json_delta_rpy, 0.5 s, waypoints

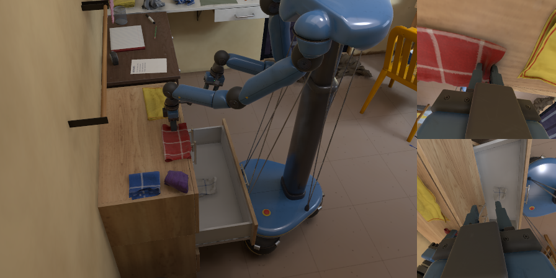R 352 -250 853, 27 0 -96, -96 -1 -27, 40. L 561 -74 813, 0 2 -100, 0 -100 -2, 22. Base. Camera 643 1333 2124, -13 -70 -71, -98 17 1

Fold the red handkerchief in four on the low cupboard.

{"right": {"position": {"x": 0.3, "y": 0.0, "z": -0.1}}, "left": {"position": {"x": -0.4, "y": 7.8, "z": -2.3}, "rotation": {"roll": 0.7, "pitch": 0.4, "yaw": 0.0}, "grip": 0.08}, "base": {"forward": 0.1, "left": 0.0, "turn_left": 0.0}}
